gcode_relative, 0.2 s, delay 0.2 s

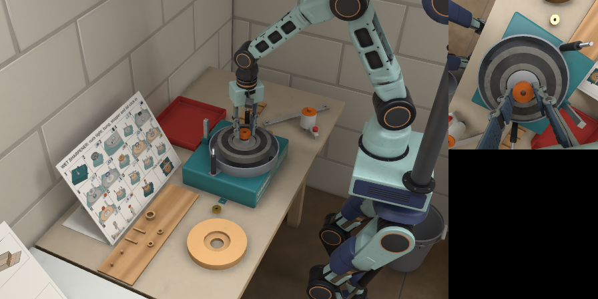R 466 13 964, 1 -1 -100, 78 62 0, 40. Base. Camera 90 1328 2032, 25 -72 -64, -95 -33 1

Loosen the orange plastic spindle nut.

G91 G1 X-0.6 Y0.0 Z0.2 A0.0 B0.0 C8.1 S31.4
